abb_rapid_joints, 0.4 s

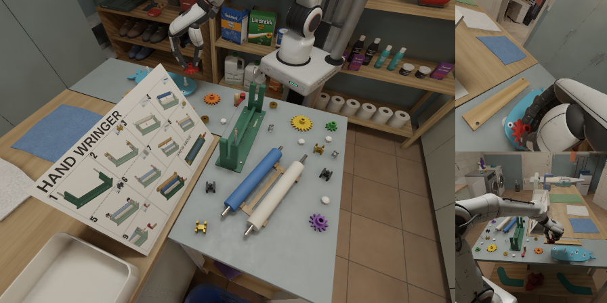R joints 7 -1 117 -49 47 54, 581 -136 149, 0 2 -100, 65 -76 -1, 11, tips 21 48 177, 33 81 178, 9 79 178, -14 61 79, -31 59 72. Torso joints 465. Base. Camera 984 503 593, -40 -43 -81, -73 68 0
MoveAbsJ [7.2,-0.5,117.0,-49.1,47.5,53.9], vmax, fine, tool0;
g_MoveTo 10.5;
Set_thumb [21.1,48.2,176.6];
Set_index [33.4,81.3,178.3];
Set_middle [8.6,78.7,178.1];
Set_ring [-14.2,61.0,79.4];
Set_little [-31.0,59.2,72.3];
Set_torso [464.6];
Set_base [0.0,0.0,0.0];

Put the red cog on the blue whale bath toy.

MoveAbsJ [11.9,5.0,117.0,-55.3,44.9,64.4], vmax, fine, tool0;
g_MoveTo 0.0;
Set_thumb [24.5,65.4,171.5];
Set_index [30.6,67.9,173.2];
Set_middle [8.5,74.6,176.5];
Set_ring [-14.3,60.8,79.4];
Set_little [-30.4,59.0,72.8];
Set_base [0.1,-0.1,0.0];
